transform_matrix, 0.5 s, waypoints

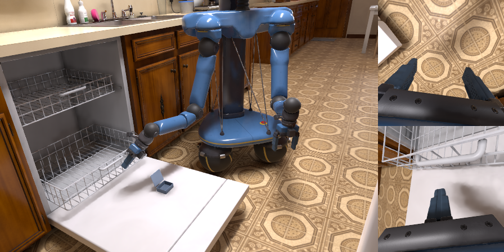R 360 -744 292, 11 -69 -72, -78 39 -48, 0. L 494 46 331, 0 -8 -100, 2 100 -8, 94. Camera 1552 -644 1024, -89 18 -42, 22 97 -5
right matrix: -0.611 -0.784 0.106 0.360 -0.615 0.387 -0.687 -0.744 0.497 -0.485 -0.719 0.292; gripper: 0.000
left matrix: -1.000 0.025 0.003 0.494 0.025 0.996 -0.081 0.046 -0.005 -0.081 -0.997 0.331; gripper: 0.094

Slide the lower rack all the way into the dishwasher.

right matrix: -0.611 -0.784 0.106 0.309 -0.615 0.387 -0.687 -0.795 0.498 -0.485 -0.719 0.269
left matrix: -1.000 0.025 0.003 0.493 0.024 0.996 -0.081 0.046 -0.005 -0.081 -0.997 0.331
